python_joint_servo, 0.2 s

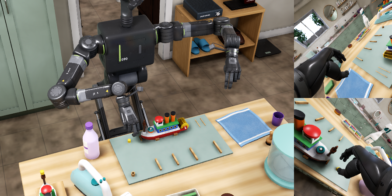R joints 67 43 -65 118 43 -85 60, 483 -139 81, 2 0 -100, 99 10 2, 29, tips 15 25 124, 24 69 126, 7 69 125, -10 40 66, -21 39 59. L joints 100 83 -82 107 97 -47 -2, 502 353 244, 31 -16 -94, -84 41 -35, 34, tips 15 -22 125, 24 -71 125, 6 -72 125, -10 -41 66, -22 -39 60. Torso joints 279. Base. Camera 1788 -594 1429, -71 29 -64, 37 93 1
right.servo_j([1.167, 0.756, -1.138, 2.066, 0.746, -1.492, 1.056])
right.gripper.move(0.029)
right.move_thumb(0.015, 0.025, 0.124)
right.move_index(0.024, 0.069, 0.126)
right.move_middle(0.007, 0.069, 0.125)
right.move_ring(-0.010, 0.040, 0.066)
right.move_little(-0.021, 0.039, 0.059)
left.servo_j([1.737, 1.442, -1.429, 1.864, 1.692, -0.812, -0.029])
left.gripper.move(0.034)
left.move_thumb(0.015, -0.022, 0.125)
left.move_index(0.024, -0.071, 0.125)
left.move_middle(0.006, -0.072, 0.125)
left.move_ring(-0.010, -0.041, 0.066)
left.move_little(-0.022, -0.039, 0.060)
torso.move(0.279)
base.move(0.000, 0.000, 0.000)

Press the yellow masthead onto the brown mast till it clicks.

right.servo_j([1.106, 0.811, -1.149, 2.043, 0.743, -1.394, 0.989])
right.gripper.move(0.030)
left.servo_j([1.736, 1.443, -1.430, 1.863, 1.693, -0.812, -0.030])
left.gripper.move(0.035)
left.move_index(0.024, -0.072, 0.125)
left.move_ring(-0.010, -0.041, 0.065)
